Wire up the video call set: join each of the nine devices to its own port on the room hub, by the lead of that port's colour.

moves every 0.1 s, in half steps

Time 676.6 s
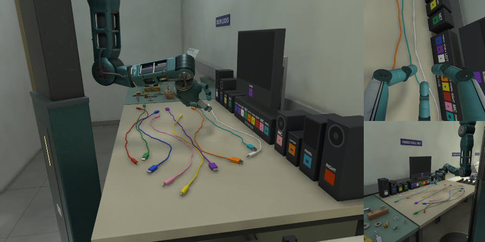C517 R523563503560557556580459456031t500476653i521512652m479512652e438525477

hold
hold
hold
hold
R502504495500504500500
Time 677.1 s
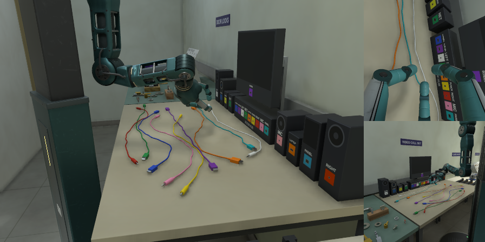C517 R523562502560557556580459456031t500476653i521512652m479512652e438525477

R502506486500510500500
R502506477500516500500
R503508470500520500500
R503510462498526501500
R502512454498530501500
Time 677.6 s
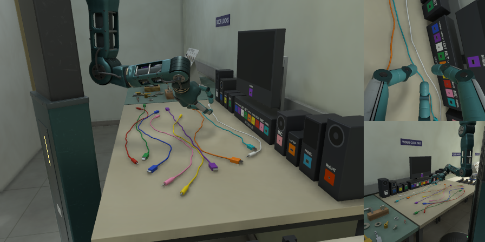C517 R524564495567558546573460445031t500476653i521512652m479512652e435525479

R503512449498534501500
R504514446500536500500
R506514445500538500500
R506514445498538501500
R505514444498538501500
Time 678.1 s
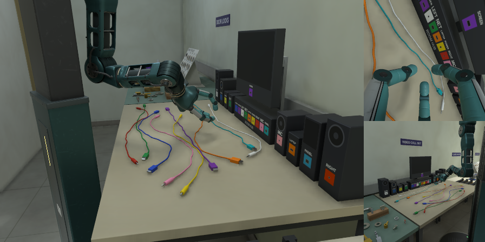C517 R525567481578558522552460425031t500476653i521512652m479512652e430524483

R505514444500538500500
R503514445500538500500
R503512445498536501500
R503512445498536501500
R504514442500538500500
